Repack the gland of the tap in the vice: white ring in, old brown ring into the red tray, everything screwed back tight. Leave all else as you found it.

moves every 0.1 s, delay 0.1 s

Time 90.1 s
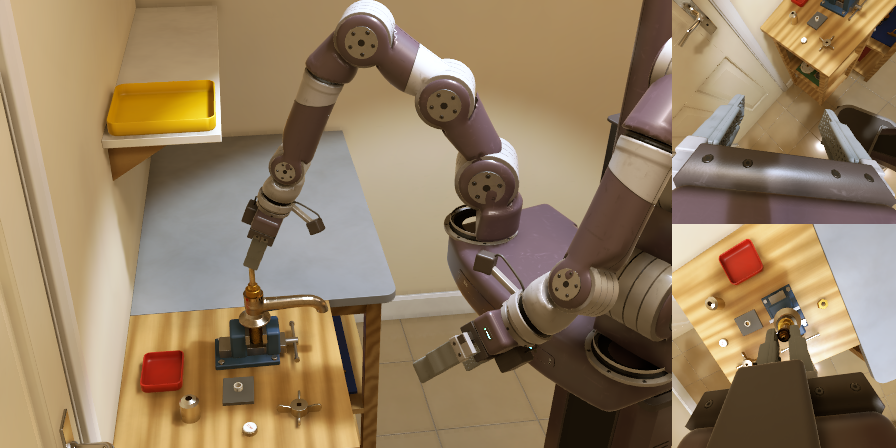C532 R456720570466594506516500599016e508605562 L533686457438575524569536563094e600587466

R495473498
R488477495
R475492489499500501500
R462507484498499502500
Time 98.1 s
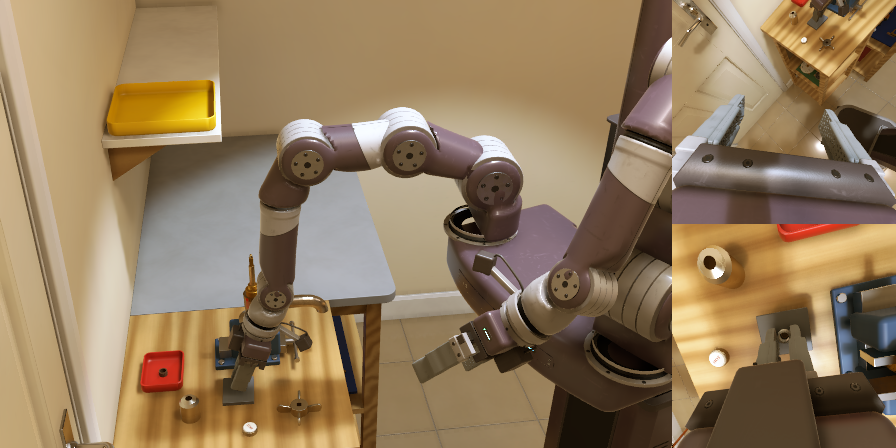C532 R449769541466594497490500600017e485649544 L533686457438575524569536563094e600587467

R501456500498504500500
R501451500498504500500
R501449500498505500500
R500448500498505500500
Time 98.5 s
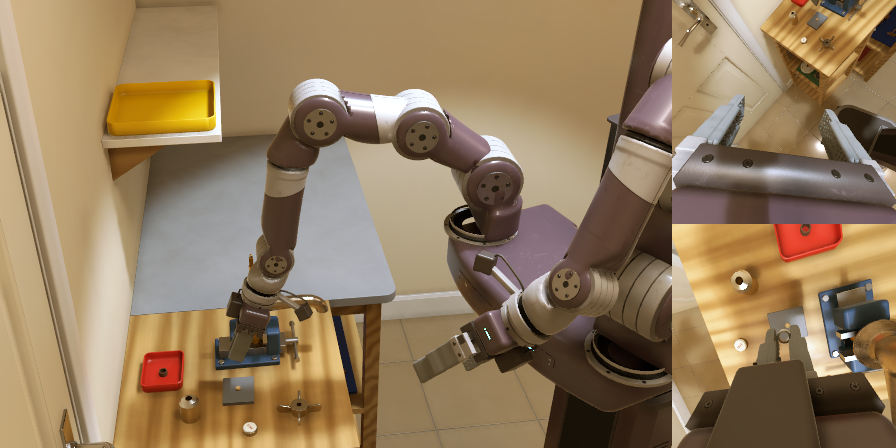C532 R449750541465594496496502600017e490632545 L533686457438575524569536563094e600587467

R500448500498504500500
R501448502499504499500
R502448505499505499500
R504453514500505500500
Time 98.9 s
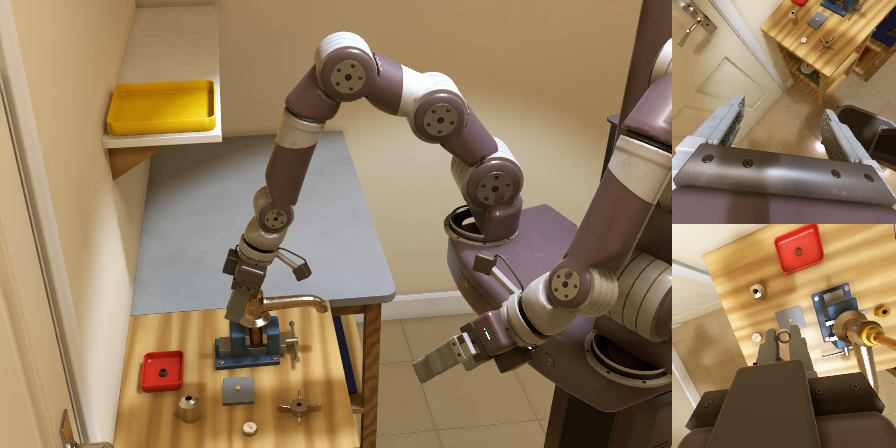C532 R449727542465594497503505600017e500613547 L533686457438575524569536563094e600587467

R506459526501505499500
R507469538502505499500
R509478546503505499500
R510486548503505499500
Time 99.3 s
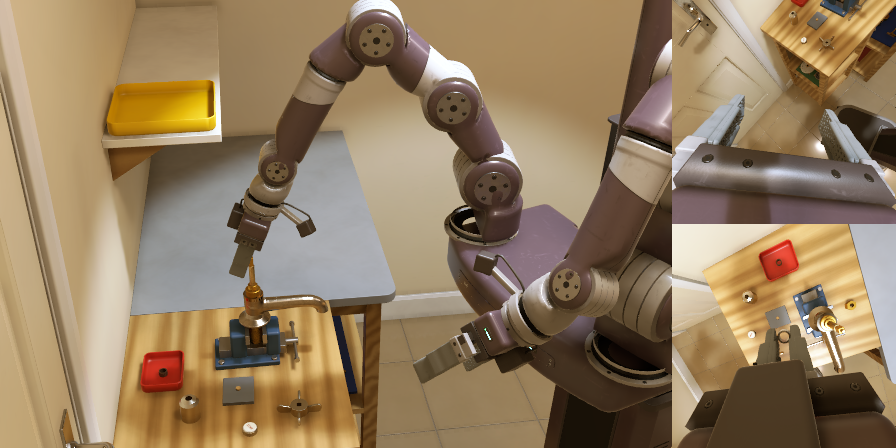C532 R452711554465594500510503599017e512601552 L533686457438575524569536563094e600587467

R509492546503505500500
R507504531502504500500
R504513515501503500500
R501510506
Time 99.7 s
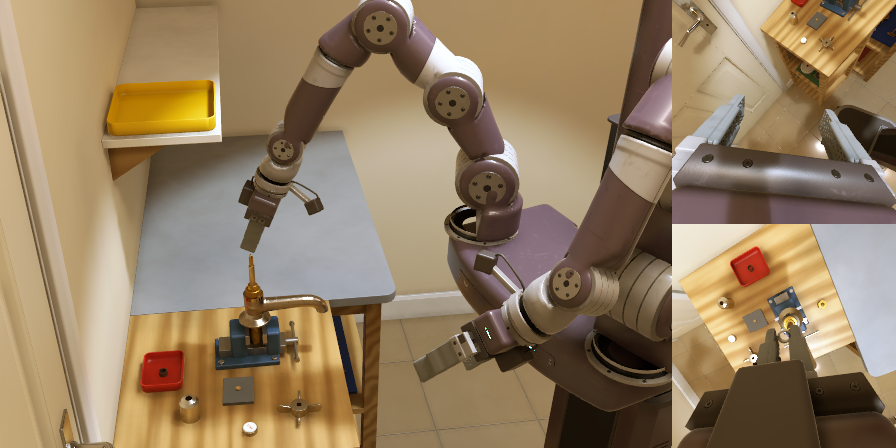C532 R455710570466594505516501599017e515599560 L533686457438575524569536563094e600587467

R501503502
hold
hold
R501505500
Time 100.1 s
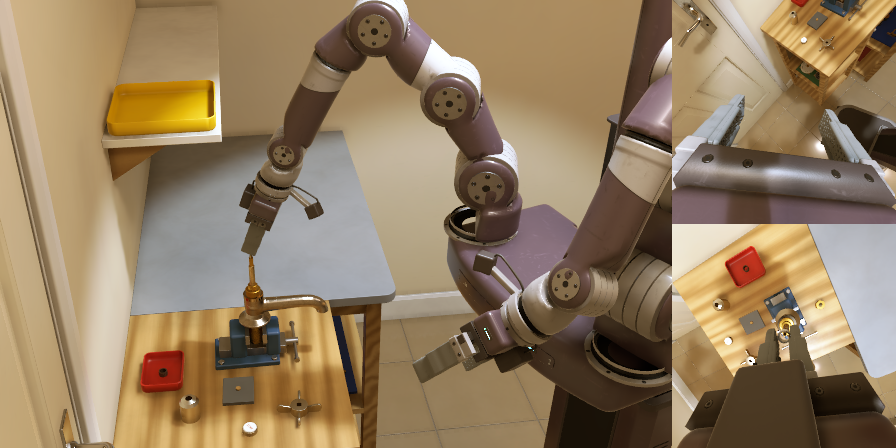C532 R455712571466594506517500599017e514600561 L533686457438575524569536563094e600587467

R501511500
R500512500
R500509499
R501504499
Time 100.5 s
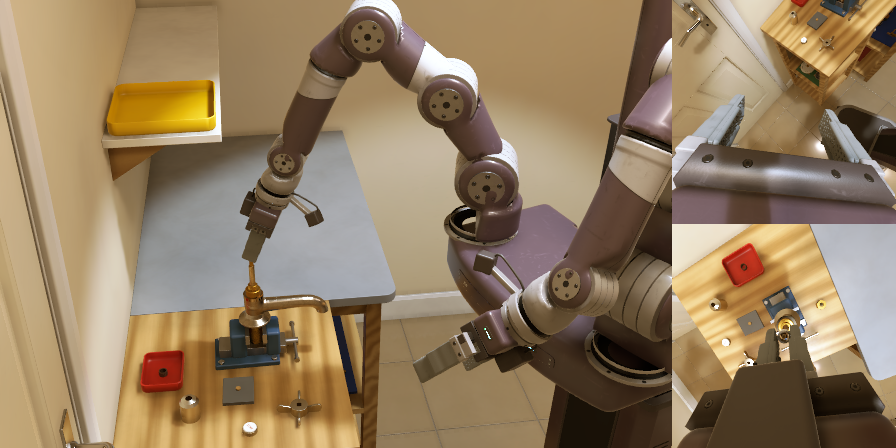C532 R455717571466594506517500599017e511603561 L533686457438575524569536563094e600587467

hold
hold
hold
R501508500
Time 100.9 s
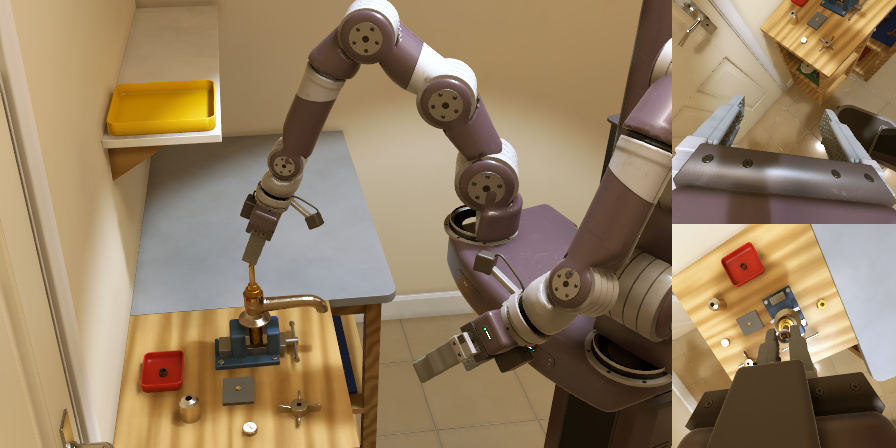C532 R455718571466594506517500599017e510604561 L533686457438575524569536563094e600587467

R501516500
R500519500
R500519500
R501518500
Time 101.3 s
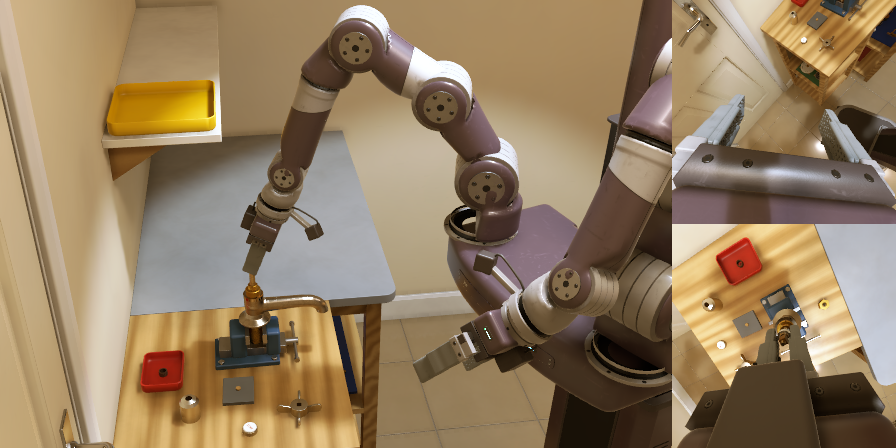C532 R455725571466594506517500599017e506607562 L533686457438575524569536563094e600587467

R501516500
R501512500
R502508499
hold
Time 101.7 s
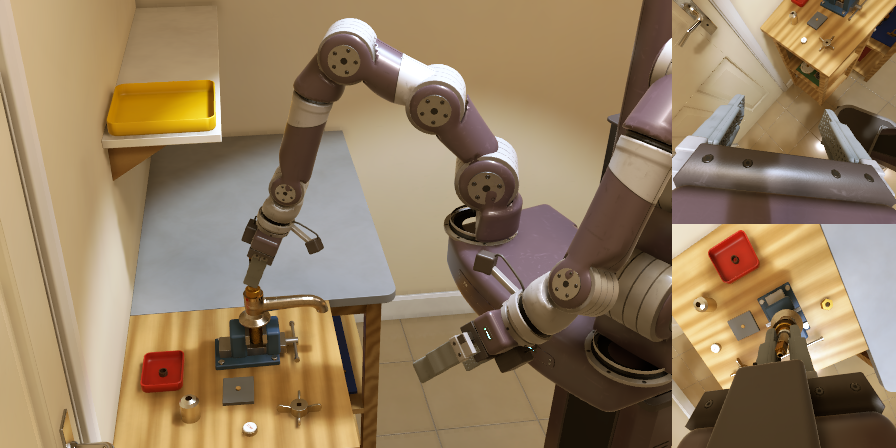C532 R455732571466594506517500599017e502613563 L533686457438575524569536563094e600587467

hold
R501501500500500499515
hold
hold
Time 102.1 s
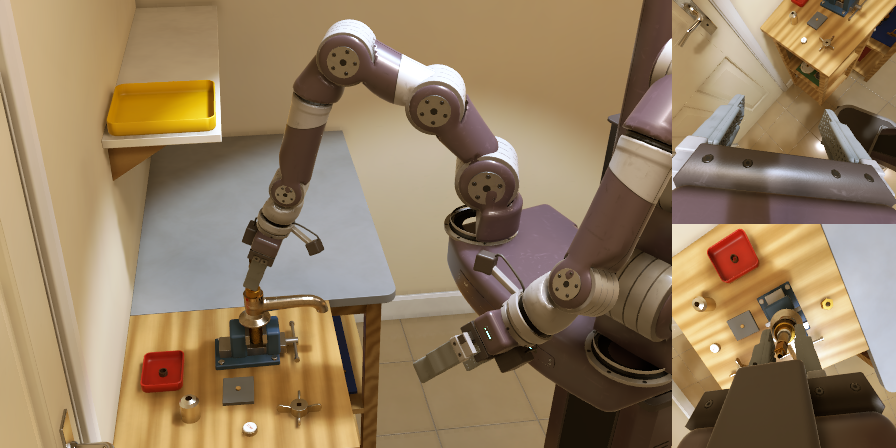C532 R455732571466594506517500599028e501613563 L533686457438575524569536563094e600587467

hold
hold
hold
hold
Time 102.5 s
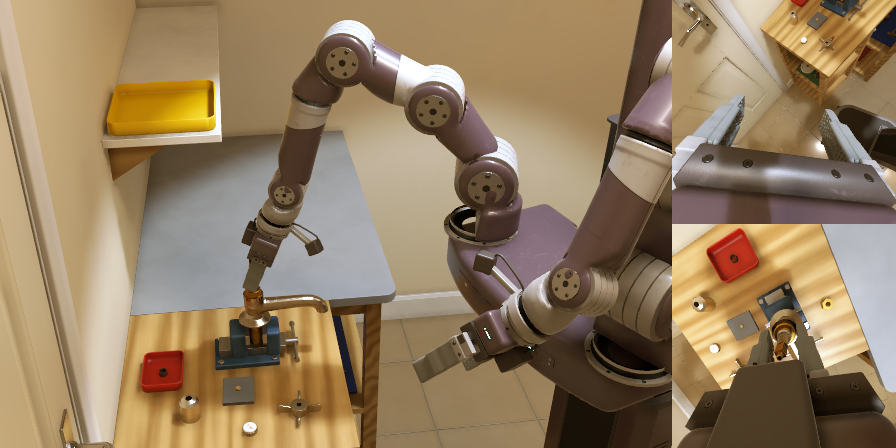C532 R455732571467594506517500599032e501614563 L533686457438575524569536563094e600587467

R501487499
R501475499
R502468500
R502467500
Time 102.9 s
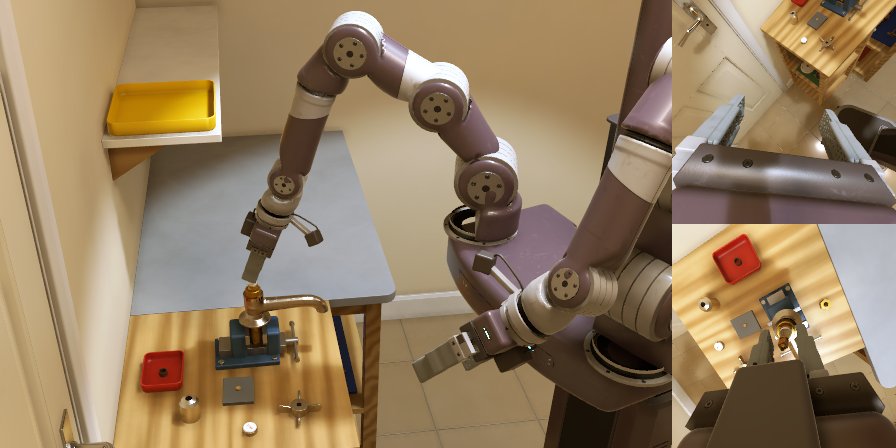C532 R455725571467594506517500599032e504610562 L533686457438575524569536563094e600587467

R501466500
R500467501500499500500
R499471508502494499500
R498477516505488497508
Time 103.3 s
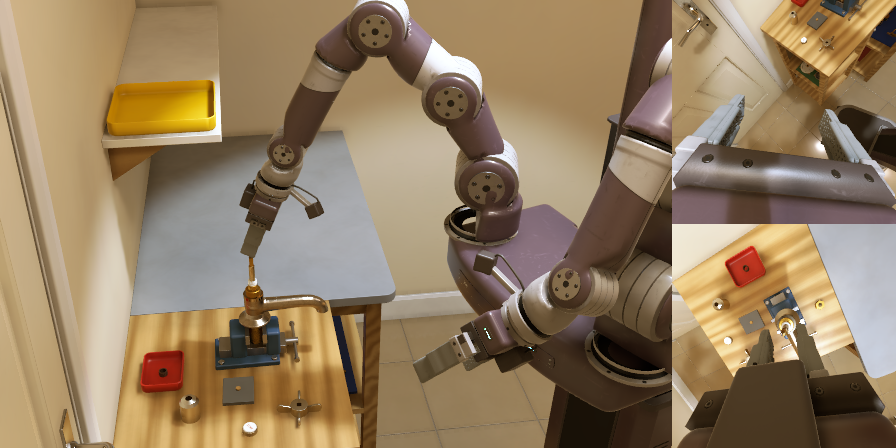C532 R455711571466594505515500599032e514600561 L533686457438575524569536563094e600587467

R496484527507485498500
R495492537509485499500
R494499541510485499500
R495505540510484499500
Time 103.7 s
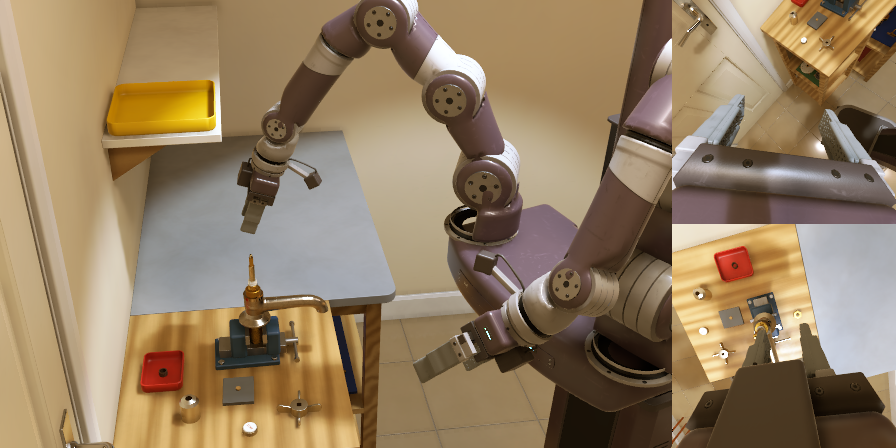C532 R454705582467594508496490599040e517598565 L533686457438575524569536563094e600587467

R496516532510484499500
R497527523509484499500
R499535513508484498500
R501539505507483498500
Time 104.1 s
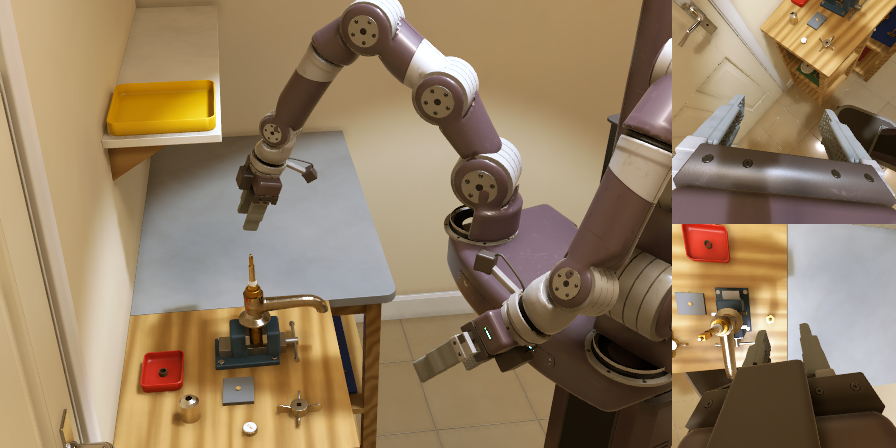C532 R452714597467594513468476592040e512604572 L533686457438575524569536563094e600587467

R501540501507483498500
R501541500507483498500
R501541499506483498500e485532506 Le500499500
R502540499506483498500
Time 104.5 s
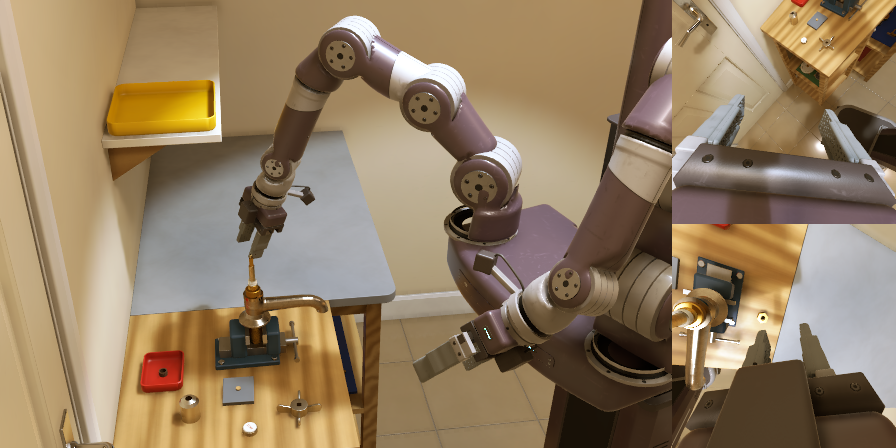C532 R451730598468594514447470579040e503616577 L533686457438575524569536563094e600587467

R502540499505484497500
R502540498503486494500
R504537498499489489500
R505534498496492486500
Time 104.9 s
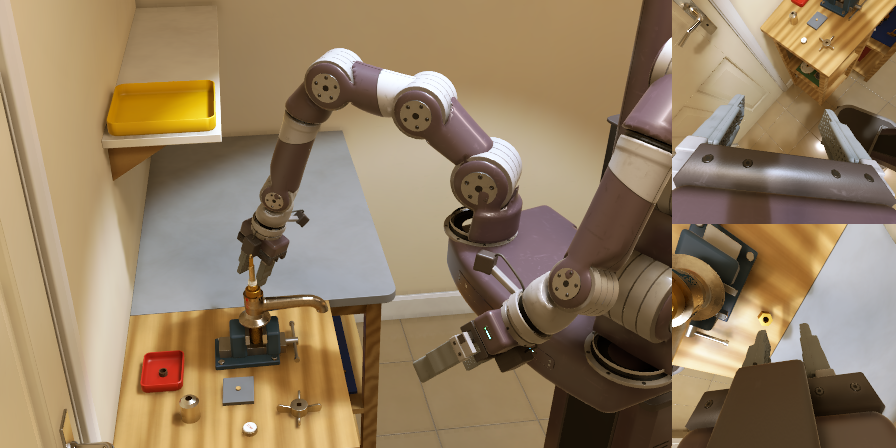C532 R452750598473596511426472561040e497631579 L533686457438575524569536563094e600587467

R504531498494494485500
R505528498495495485500
R505521498496497488500
R504515498497498492500
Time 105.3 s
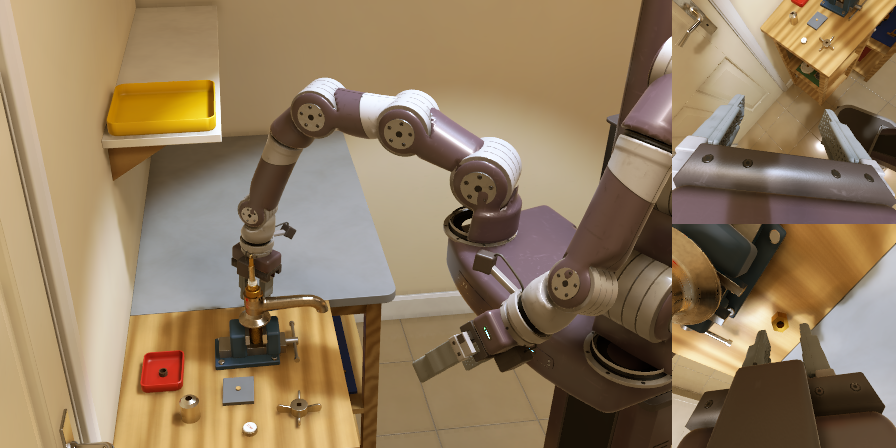C532 R454764597495600502417495555040e491645582 L533686457438575524569536563094e600587467

R503508499
R501501500500499499500
hold
hold
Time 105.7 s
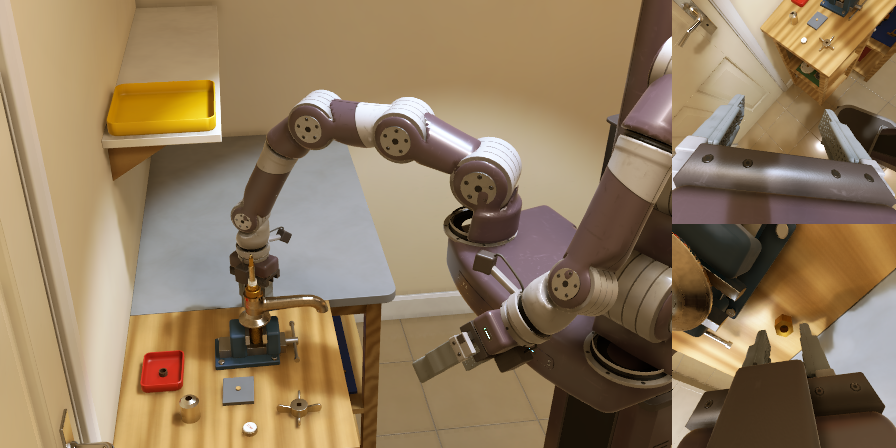C532 R454767597501600500415501553040e489651582 L533686457438575524569536563094e600587467

hold
hold
R501499499
Re507503496
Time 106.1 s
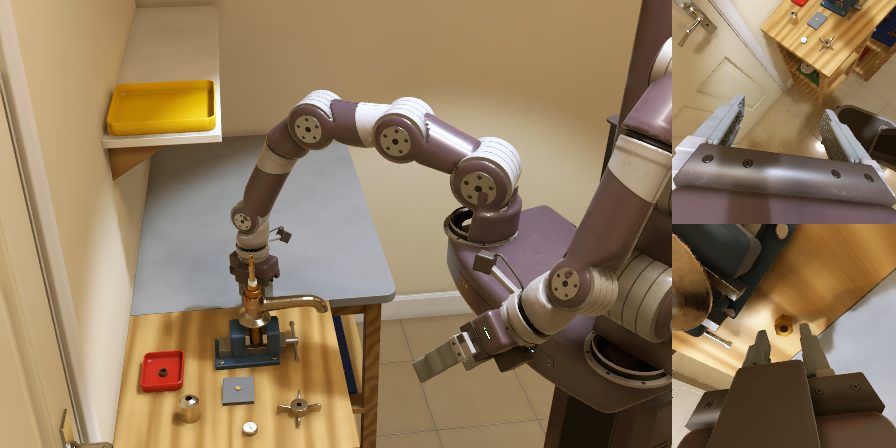C532 R454767597500600500416501553040e489651582 L533686457438575524569536563094e600587467

Re507503496
R501498499e506503497 Le500499500
hold
hold
